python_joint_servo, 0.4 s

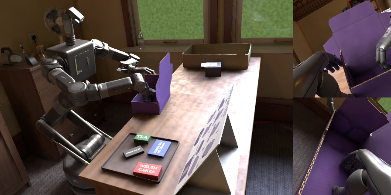R joints 82 25 -74 67 99 -66 -48, 590 -63 797, 1 0 -100, 14 99 0, 47, tips 15 16 124, 21 78 125, 4 78 125, -12 78 122, -28 80 109. L joints 52 46 -66 132 -14 -72 86, 514 111 871, 63 -21 -74, -77 -7 -63, 72, tips 16 -4 125, 21 -92 126, 4 -89 125, -12 -89 121, -28 -90 109. Torso joints 195. Base. Camera 1155 -1166 1446, -42 80 -43, 90 41 -12
right.servo_j([1.426, 0.442, -1.286, 1.174, 1.728, -1.145, -0.840])
right.gripper.move(0.047)
right.move_thumb(0.015, 0.016, 0.124)
right.move_index(0.021, 0.078, 0.125)
right.move_middle(0.004, 0.078, 0.125)
right.move_ring(-0.012, 0.078, 0.122)
right.move_little(-0.028, 0.080, 0.109)
left.servo_j([0.904, 0.794, -1.147, 2.300, -0.244, -1.264, 1.501])
left.gripper.move(0.072)
left.move_thumb(0.016, -0.004, 0.125)
left.move_index(0.021, -0.092, 0.126)
left.move_middle(0.004, -0.089, 0.125)
left.move_ring(-0.012, -0.089, 0.121)
left.move_little(-0.028, -0.090, 0.109)
torso.move(0.195)
base.move(0.000, 0.000, 0.000)

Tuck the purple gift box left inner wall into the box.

right.servo_j([1.406, 0.441, -1.289, 1.167, 1.730, -1.135, -0.861])
right.gripper.move(0.032)
right.move_thumb(0.013, 0.021, 0.124)
right.move_index(0.022, 0.079, 0.126)
left.servo_j([1.065, 1.064, -1.206, 2.166, 0.089, -0.523, 1.295])
left.gripper.move(0.052)
left.move_thumb(0.015, -0.012, 0.125)
left.move_index(0.021, -0.079, 0.126)
left.move_middle(0.004, -0.078, 0.126)
left.move_ring(-0.012, -0.078, 0.121)
left.move_little(-0.027, -0.081, 0.110)
torso.move(0.194)
